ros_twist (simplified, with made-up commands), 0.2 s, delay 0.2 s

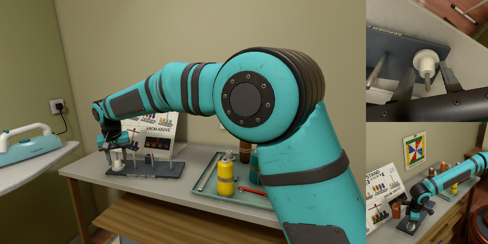R 644 613 48, 25 9 -96, -36 93 0, 46. Camera -54 282 379, 96 8 -25, 7 -100 -6

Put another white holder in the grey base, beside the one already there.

twist: {linear: {x: 0.001, y: 0.000, z: 0.039}, angular: {x: 0.00, y: 0.00, z: 0.00}}
gripper: {position: 0.046}
